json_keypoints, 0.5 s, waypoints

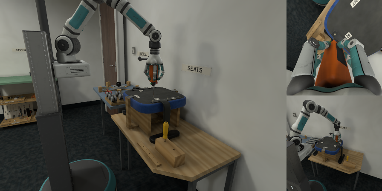R 526 -273 419, 0 0 -100, 99 -16 0, 39, tips 0 -29 146, 26 -9 146, 15 21 145, -17 23 145, -25 -8 145. Base. Camera -3 -1123 608, 45 84 -30, 88 -47 1
{"arm": {"points": [526.6, -273.8, 538.7, 496.9, -268.7, 418.8, 555.3, -278.2, 418.5], "thumb": [0.0, -28.6, 145.9], "index": [26.1, -8.6, 145.7], "middle": [14.7, 20.6, 145.3], "ring": [-17.2, 23.1, 145.4], "little": [-25.4, -7.9, 145.3]}, "base": [0.0, 0.0, 0.000]}

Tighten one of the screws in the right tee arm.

{"arm": {"points": [526.1, -266.8, 531.9, 503.6, -262.3, 412.0, 547.7, -269.4, 411.8], "thumb": [0.0, 1.8, 127.4], "index": [-13.8, 3.4, 115.7], "middle": [-5.3, -14.4, 115.3], "ring": [4.8, -8.8, 119.4], "little": [12.6, -0.9, 119.3]}, "base": [0.0, -0.2, 0.000]}
